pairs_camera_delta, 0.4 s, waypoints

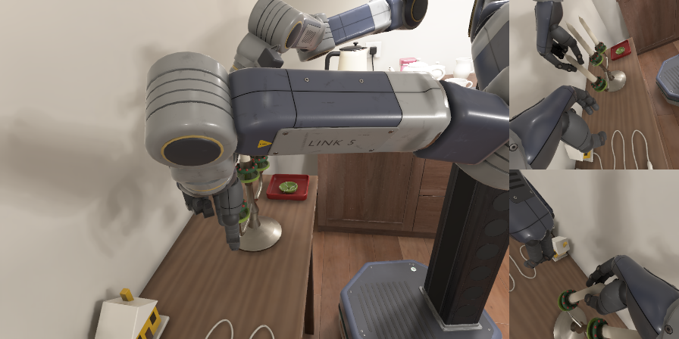R -55 -23 547, 11 87 47, -99 15 -5, 11, tips 15 32 125, 24 58 125, 6 58 126, -10 41 61, -21 40 55. L -34 84 427, 11 87 48, 20 45 -87, 41, tips 16 -18 124, 24 -75 125, 6 -75 125, -10 -40 66, -21 -40 59. Base. Camera 1288, -11 -87 -48

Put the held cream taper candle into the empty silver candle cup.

R: position x=-1 y=-9 z=-4 rotation rx=+0.0 ry=+0.0 rz=-0.1 grip=+4 thumb thumb_x=+0 thumb_y=-2 thumb_z=+0 index index_x=+0 index_y=+3 index_z=+0 middle middle_x=+0 middle_y=+3 middle_z=+0 ring ring_x=+0 ring_y=+0 ring_z=+0 little little_x=+0 little_y=+0 little_z=+0 | L: position x=+0 y=+0 z=+0 grip=+21 thumb thumb_x=-1 thumb_y=+9 thumb_z=+0 index index_x=+0 index_y=-11 index_z=+0 middle middle_x=+0 middle_y=-11 middle_z=+0 little little_x=+0 little_y=+0 little_z=+0 | base forward=+0 left=+0 turn_left=+0.0
